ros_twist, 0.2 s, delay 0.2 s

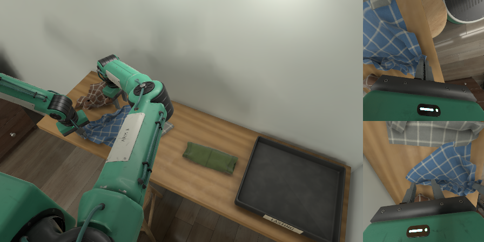R 686 81 94, 0 -2 -100, -98 21 -1, 41. L 515 192 34, 11 -3 -99, -78 61 -11, 2. Base. Camera 85 -393 927, 57 18 -80, 31 -95 0

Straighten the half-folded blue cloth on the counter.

right_twist: {linear: {x: -0.065, y: 0.102, z: -0.037}, angular: {x: -0.03, y: 0.01, z: 0.19}}
right_gripper: {position: 0.041}
left_twist: {linear: {x: 0.000, y: -0.004, z: 0.003}, angular: {x: 0.00, y: -0.25, z: 0.00}}
left_gripper: {position: 0.000}
cmd_vel: {linear: {x: 0.000, y: 0.000}, angular: {z: 0.00}}
